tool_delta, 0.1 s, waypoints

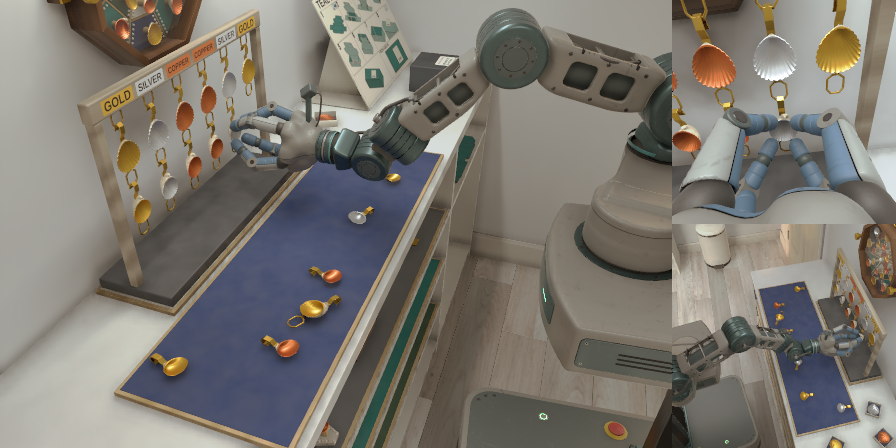R -184 488 1014, -92 1 38, 24 78 57, 29, tips 0 -24 157, 24 0 158, 0 24 157, -24 0 158. Base. Camera 631, -1 57 82, 100 2 0

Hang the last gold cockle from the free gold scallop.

R500500500500500500501t500500500i500500500m500501500r499500500 B500500500
